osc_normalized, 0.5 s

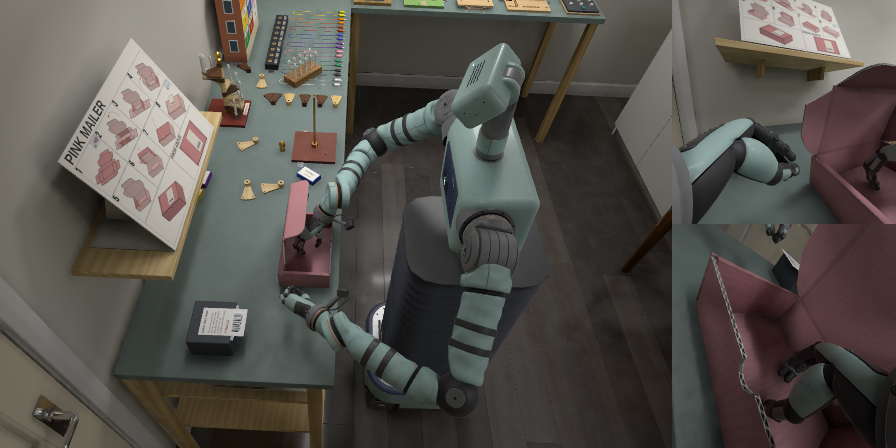R 447 -7 864, 0 0 -100, 87 50 0, 34, tips 12 16 104, 17 62 105, 4 63 105. L 471 201 958, 15 -78 -60, -97 0 -25, 2, tips 13 -32 105, 18 -47 105, 3 -47 106. Base. Camera 367 849 2042, 0 -63 -78, -100 -3 2

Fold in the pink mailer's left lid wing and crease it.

[0.006, 0.001, -0.016, 0.000, 0.000, 0.000, 0.14, 0.000, 0.000, 0.000, 0.000, 0.000, 0.000, 0.000, 0.000, 0.000, 0.453, -0.031, 0.075, -0.007, -0.002, -0.002, 0.93, 0.000, 0.000, 0.000, 0.000, 0.000, 0.000, 0.000, 0.000, 0.000, 0.000, 0.000, 0.000]
